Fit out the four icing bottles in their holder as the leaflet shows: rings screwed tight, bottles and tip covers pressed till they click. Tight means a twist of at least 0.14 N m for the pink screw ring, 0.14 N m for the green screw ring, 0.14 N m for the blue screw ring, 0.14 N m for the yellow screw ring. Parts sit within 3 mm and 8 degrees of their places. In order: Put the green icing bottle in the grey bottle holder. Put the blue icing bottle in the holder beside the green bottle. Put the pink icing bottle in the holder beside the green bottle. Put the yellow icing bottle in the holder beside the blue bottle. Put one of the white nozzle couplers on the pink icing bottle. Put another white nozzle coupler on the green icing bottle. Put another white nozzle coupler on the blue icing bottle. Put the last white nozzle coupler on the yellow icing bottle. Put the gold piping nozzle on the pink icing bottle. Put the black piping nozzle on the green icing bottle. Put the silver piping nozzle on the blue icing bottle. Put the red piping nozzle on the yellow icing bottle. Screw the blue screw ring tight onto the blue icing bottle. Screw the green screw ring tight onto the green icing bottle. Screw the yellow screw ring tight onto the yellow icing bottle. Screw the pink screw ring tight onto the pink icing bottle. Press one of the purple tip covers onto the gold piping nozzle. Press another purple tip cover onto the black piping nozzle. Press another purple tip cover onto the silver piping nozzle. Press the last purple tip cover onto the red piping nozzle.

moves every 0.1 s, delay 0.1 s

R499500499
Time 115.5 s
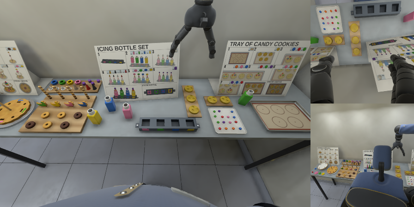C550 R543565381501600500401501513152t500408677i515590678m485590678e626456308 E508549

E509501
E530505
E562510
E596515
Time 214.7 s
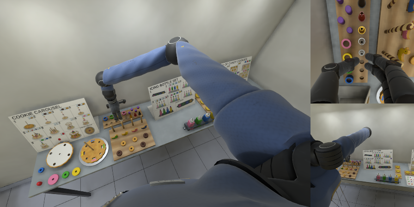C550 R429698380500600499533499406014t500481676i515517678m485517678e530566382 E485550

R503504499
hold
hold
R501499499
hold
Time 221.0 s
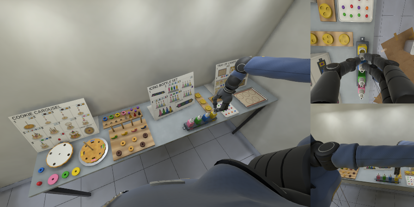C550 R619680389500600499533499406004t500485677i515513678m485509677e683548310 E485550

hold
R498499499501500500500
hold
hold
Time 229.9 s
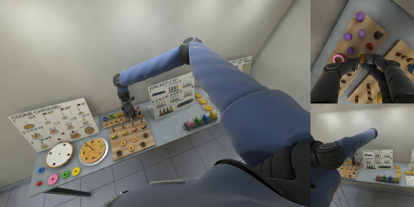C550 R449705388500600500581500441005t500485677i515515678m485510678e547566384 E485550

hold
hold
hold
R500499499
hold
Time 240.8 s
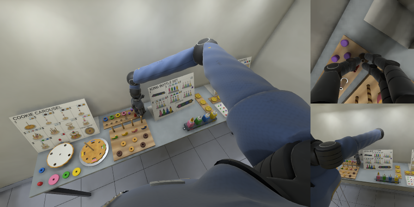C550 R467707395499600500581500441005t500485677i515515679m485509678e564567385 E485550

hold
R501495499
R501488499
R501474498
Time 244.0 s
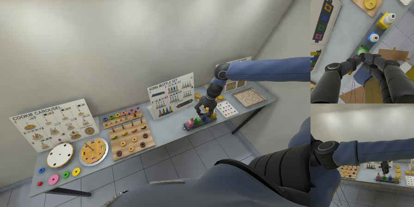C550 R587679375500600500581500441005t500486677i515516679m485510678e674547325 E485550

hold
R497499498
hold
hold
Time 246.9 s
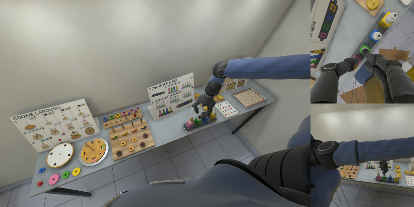C550 R579674376499600500581501441016t500481676i515518678m485519678e671545330 E485550

R438489503m500499500e452491556
R436492503e447492556
R436495503e443494554
R436497503
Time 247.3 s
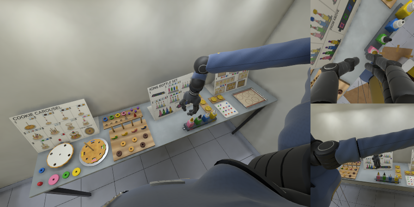C550 R550671377500600500581500441015t500481676i515518678m485518678e651542351 E485550

R435498503
R435499503
R435500503e435503539
R435502503e432501536
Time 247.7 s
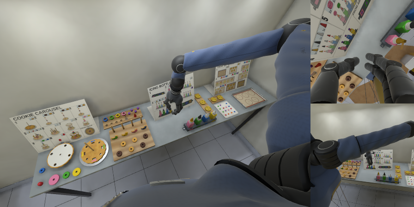C550 R522671379500600500581500441015t500481676i515518678m485518678e626541369 E485550

R436503503
R437504504
R437506504
R437507503e434511520
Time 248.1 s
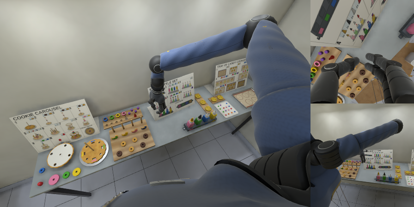C550 R494674381500600499581500441015t500481676i515518678m485518678e600544380 E485550

R437508504e434509516
R438510504
R439514503
R439514504
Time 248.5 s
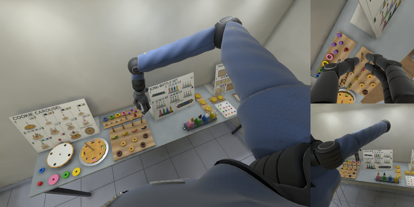C550 R470677382500600499581499441015t500481676i515518678m485518678e572548386 E485550

R441520503
R443525503
R450533503e440525496
R460537503e450526494
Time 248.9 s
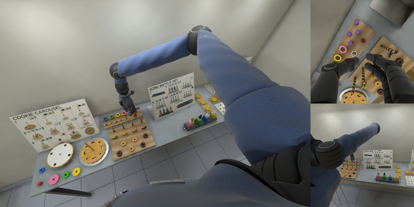C550 R446688383500600499581499441015t500481676i515518678m485518678e547556386 E485550

R476533501e467526494
R493525500e485523495
R501513500
hold
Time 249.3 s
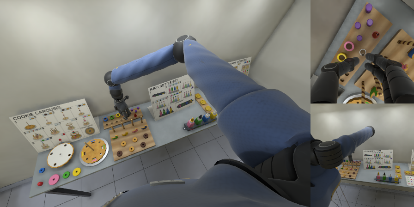C550 R439700383500600499581500441015t500481676i515518678m485518678e540565384 E485550

R502500500501500500500
hold
hold
R503503500
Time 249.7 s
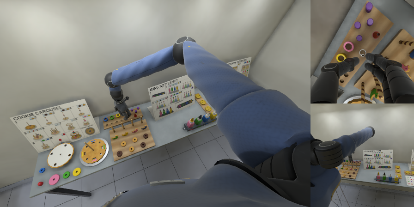C550 R439700384500600500581500441015t500481676i515518678m485518678e539565384 E485550

R503508500
R503512500
R502514500
R501513499
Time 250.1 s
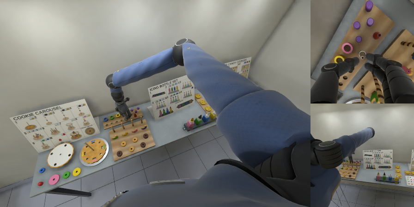C550 R440706384500600500581500441015t500481676i515518678m485518678e539568383 E485550

R501511498t500503500i500496500m500497500
Rt500504500i500495500m500496500
R502501500i500495500m500496500
Rt500504500i500495500m500496500
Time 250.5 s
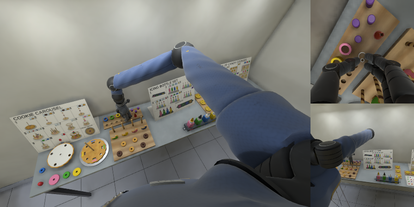C550 R440708384500600500581500441009t500484676i515515678m485515678e539570383 E485550

Rt500499500i500500499m500496500
Ri500500499m500496500
Rm500496500
Rm500496500
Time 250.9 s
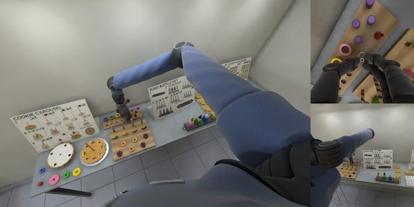C550 R440708384500600500581500441007t500483676i515515678m485510678e539570383 E485550

Rt500501500m500501500
Rm500501500
Rt500502500i500499500
hold
hold
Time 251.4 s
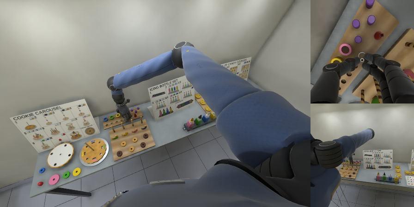C550 R440708384500600500581500441007t500483677i515515678m485510678e539570383 E485550

Ri500498500
hold
R503500499
hold
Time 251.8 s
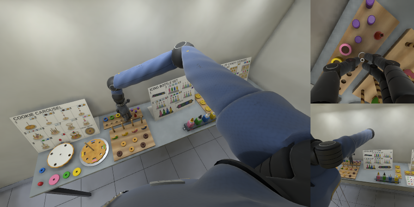C550 R440708384500600500581500441006t500484677i515515678m485510678e539570383 E485550

hold
hold
R501495499
R502488500
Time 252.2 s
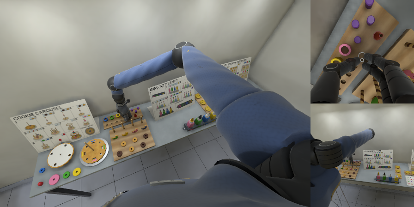C550 R440708384500600500581500441006t500484677i515514678m485510678e539569383 E485550

R502475500
R504464499
R515454498
R529450498
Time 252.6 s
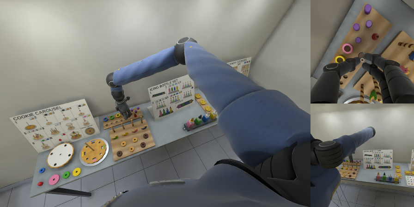C550 R443693384500600500581501441006t500484677i515515678m485510678e545561385 E485550

R543456498
R551464498e546476503
R558472498e553480500
R561478497e553485498
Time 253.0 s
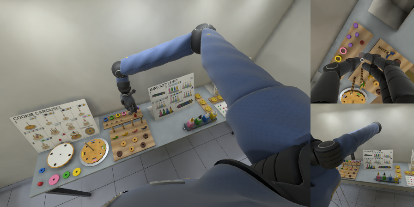C550 R460678384499600501581501441006t500484677i515515678m485510678e566548386 E485550

R562483497
R564488496i500498499
R563489497e556493489
R564492498e557493487
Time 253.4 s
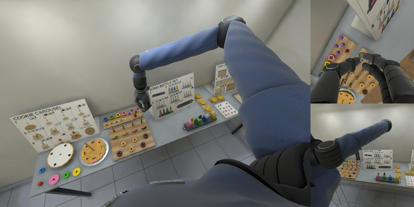C550 R489671383499600501581501441006t500484677i515514678m485510678e592543382 E485550

R564494498e556495483
R565496498e557497480
R564499496e554500478
R563496498e555496475
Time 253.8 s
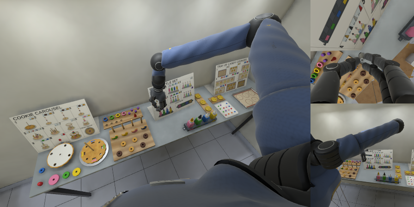C550 R516669383499600500581501441006t500484677i515514678m485510678e618541373 E485550

R564500497e554500472
R565502497e553502469
R563501498e549500468
R563502498e546502466
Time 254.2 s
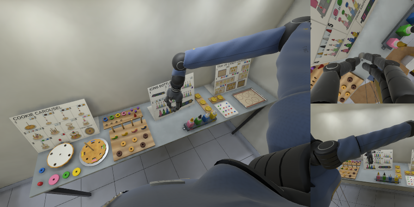C550 R543670382500600500581500441006t500484677i515514678m485510678e642541358 E485550

R562504497500500500500e545505463
R563504497e543505461
R563505497e539504461
R562507497e533506463
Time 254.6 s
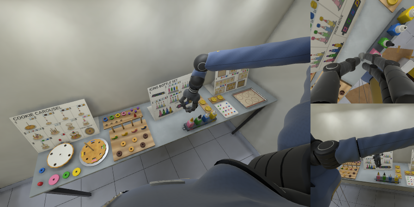C550 R569672382499600500581501441006t500484677i515514678m485510678e663543339 E485550

R562507498e530506463
R562509498e529507462
R555510497e522507468
R547511498
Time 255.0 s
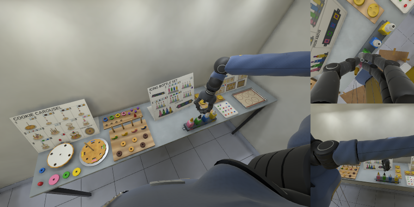C550 R592675382499600500581501441006t500484677i515514678m485510678e677546320 E485550

R530510499
R515510499
hold
hold
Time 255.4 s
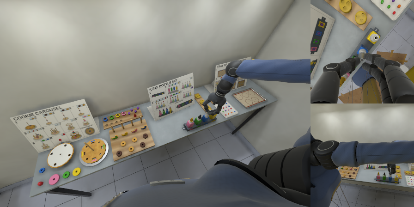C550 R604680382499600500581500441006t500484677i515514678m485510678e680547316 E485550

R499499498
hold
hold
R499499499
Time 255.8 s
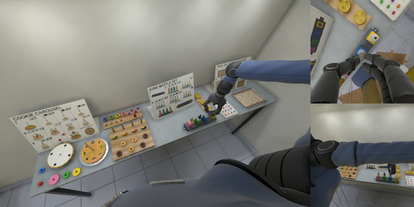C550 R604680382500600500581500441006t500484677i515514678m485510678e680547316 E485550

R498499499
R497499499
R497499499
hold
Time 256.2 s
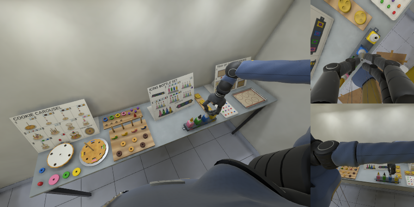C550 R603680382500600500581500441006t500484677i515514678m485510678e680547316 E485550

hold
R500505498e497507506
R500510497
R501512497
